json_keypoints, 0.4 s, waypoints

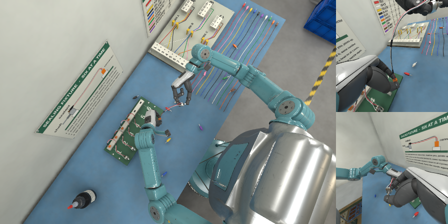R 423 -138 249, -55 67 -49, 78 63 -2, 8, tips 15 30 124, 15 62 126, 6 45 62. L 494 -42 113, -28 -23 -93, -75 66 5, 3, tips 15 -34 124, 16 -59 126, 6 -44 74. Base. Camera 369 89 1139, 10 -17 -98, -87 -49 0
{"right": {"points": [488.7, -218.6, 308.7, 411.5, -146.9, 249.6, 433.5, -129.2, 249.1], "thumb": [15.0, 30.1, 124.2], "index": [15.3, 61.9, 125.5], "middle": [6.4, 44.9, 62.3]}, "left": {"points": [527.4, -14.2, 225.1, 485.8, -34.8, 113.9, 502.7, -49.9, 112.6], "thumb": [15.0, -34.0, 124.5], "index": [15.6, -59.5, 125.5], "middle": [6.1, -43.9, 73.7]}, "base": [0.0, 0.0, 0.000]}

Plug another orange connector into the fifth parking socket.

{"right": {"points": [487.9, -218.1, 310.4, 414.7, -144.3, 249.6, 430.4, -131.8, 249.2], "thumb": [16.1, 44.3, 120.2], "index": [17.4, 47.6, 121.1], "middle": [6.3, 44.9, 62.2]}, "left": {"points": [528.3, -15.9, 225.1, 487.5, -37.2, 113.8, 503.1, -51.0, 112.7], "thumb": [15.1, -36.9, 123.6], "index": [16.2, -55.1, 124.8], "middle": [6.0, -44.1, 73.4]}, "base": [-0.6, 0.1, 0.000]}
